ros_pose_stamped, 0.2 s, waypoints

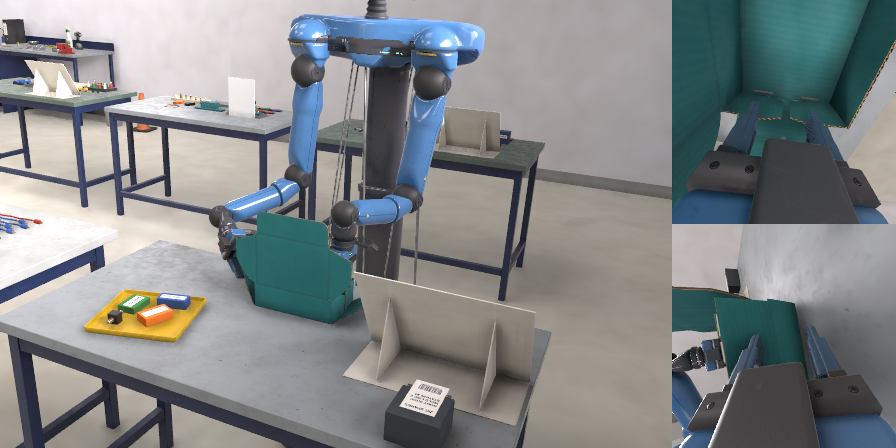R 494 -203 79, 50 74 -45, 0 -52 -86, 57. L 481 118 84, 1 0 -100, -100 1 -1, 62. Base. Camera 2029 812 894, -85 -40 -34, -43 90 4
right_pose: {position: {x: 0.4936, y: -0.2030, z: 0.0788}, orientation: {x: -0.841, y: 0.128, z: -0.226, w: 0.474}}
right_gripper: {position: 0.0572}
left_pose: {position: {x: 0.4805, y: 0.1182, z: 0.0843}, orientation: {x: -0.705, y: 0.709, z: -0.006, w: 0.004}}
left_gripper: {position: 0.0624}
base: {forward: 0.0000, left: 0.0000, turn_left: 0.000}

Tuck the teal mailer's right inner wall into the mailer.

right_pose: {position: {x: 0.4941, y: -0.1744, z: 0.0845}, orientation: {x: -0.841, y: 0.128, z: -0.226, w: 0.474}}
left_pose: {position: {x: 0.4755, y: 0.1192, z: 0.0743}, orientation: {x: -0.706, y: 0.708, z: -0.002, w: -0.002}}
left_gripper: {position: 0.0636}
